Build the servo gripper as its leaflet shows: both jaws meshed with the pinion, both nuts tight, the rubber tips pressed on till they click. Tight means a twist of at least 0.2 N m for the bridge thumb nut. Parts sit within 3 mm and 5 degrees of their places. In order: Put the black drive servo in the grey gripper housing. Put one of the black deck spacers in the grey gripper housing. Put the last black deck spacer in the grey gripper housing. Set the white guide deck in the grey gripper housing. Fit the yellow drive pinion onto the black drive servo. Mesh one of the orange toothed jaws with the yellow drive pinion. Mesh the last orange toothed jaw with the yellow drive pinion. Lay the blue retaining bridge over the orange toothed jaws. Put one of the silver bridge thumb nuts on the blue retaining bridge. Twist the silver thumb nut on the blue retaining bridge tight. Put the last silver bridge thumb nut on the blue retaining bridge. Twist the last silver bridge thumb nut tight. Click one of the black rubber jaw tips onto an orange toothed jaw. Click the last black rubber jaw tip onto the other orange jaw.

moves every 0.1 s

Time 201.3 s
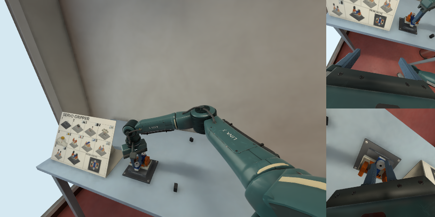C522 R462620353501600499406501465024e532545337 L388596288520569569596500472110e375564175

R499500500500553500500
R500500500501553500500
R500500500501553500500
R500500500500552500500
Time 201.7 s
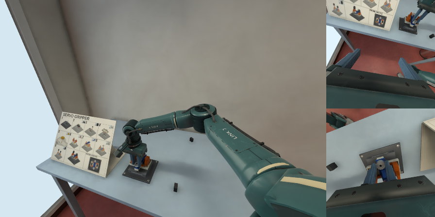C522 R462620353501600498410502544024e532544337 L388596288520569569596500472110e375565175

R500500500500552500500e497496500
R500500500500552500500
R500500500501553500500
R500500500501553500500
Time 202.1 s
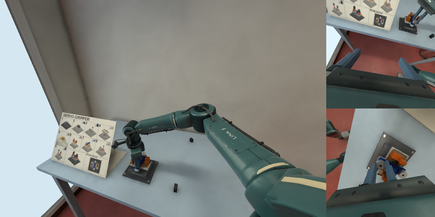C522 R462621353501600498469502595024e531543337 L388598288520569569596500472110e375565175

R500500500500552500500e498494499
R500500500500553500500
R500500500501553500500
R500500500501553500500
